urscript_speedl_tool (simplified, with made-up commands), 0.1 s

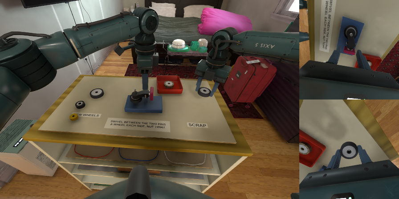R 237 333 425, 0 100 0, 81 0 -59, 51. L -16 280 410, -1 100 0, 0 0 100, 48. Base. Head -4 42. Camera 412, 0 67 74, 100 0 0

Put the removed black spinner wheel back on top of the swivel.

right: speedl(in_tool([-0.096, -0.114, -0.161, 0.00, 0.00, 0.00]), a=5)
right: rq_move(149)
left: speedl(in_tool([0.222, -0.058, -0.030, -0.01, 0.00, -0.26]), a=5)
left: rq_move(144)
set_base([0.000, 0.000, 0.00])
set_head([0.00, 0.00])
